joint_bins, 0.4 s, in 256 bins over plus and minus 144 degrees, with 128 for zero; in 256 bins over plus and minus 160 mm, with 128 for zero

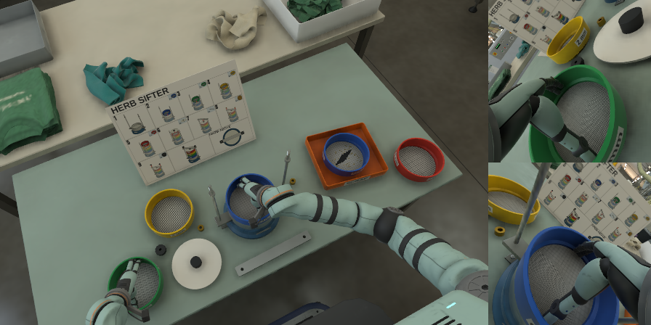R joints 49 16 -43 91 46 -96 83, 533 4 99, -2 11 -99, 100 10 -1, 81, tips 11 -20 98, 18 101 97, 4 102 98. L joints 15 65 -26 92 79 -45 8, 474 402 19, 0 0 -100, -94 35 0, 81, tips 11 22 97, 18 -107 92, 4 -102 96. Torso joints 256. Base. Camera 194 154 1062, 43 -18 -89, -43 -90 -3

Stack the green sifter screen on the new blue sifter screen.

128 128 128 127 128 129 127 84 132 174 130 127 96 135 128 109 134 128 128 128 128 128 128 128 255 130 133 122 127 127 127 128 123 124 128 128 128 128
